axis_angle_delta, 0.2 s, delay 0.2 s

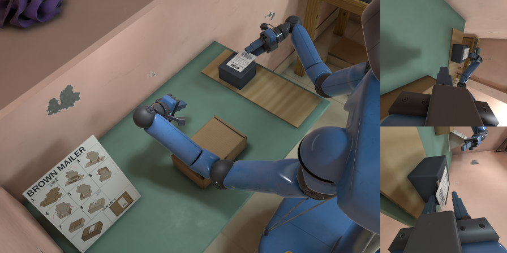R 600 -321 92, 43 87 -24, 2 26 97, 41. L 645 86 145, 2 -81 -59, -16 -58 80, 0. Base. Camera 25 687 1195, 41 -41 -81, -80 -59 -10

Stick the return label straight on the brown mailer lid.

right position: 0.0 0.0 0.0; gripper: 0.4
left position: 0.0 0.0 0.0
base: 0.0 0.0 0.0
